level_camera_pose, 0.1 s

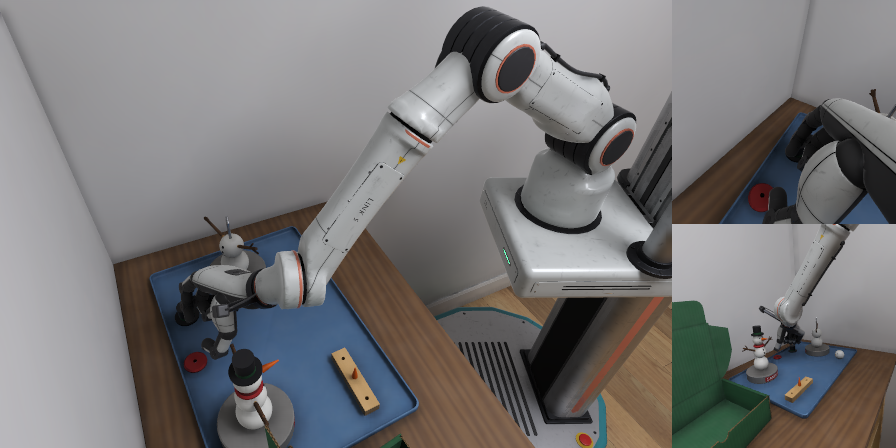R -250 749 517, -41 89 -20, -61 -10 79, 30, tips 23 31 156, 23 102 158, 9 62 105, -14 57 93, -30 56 85. Base. Camera 814, 1 67 74, 100 -1 0
R438687379459589480439490579030t500500500i500500500m500500500r500500500l500500500 B500500500

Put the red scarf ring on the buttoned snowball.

R437692374460588475444498583030i499500500
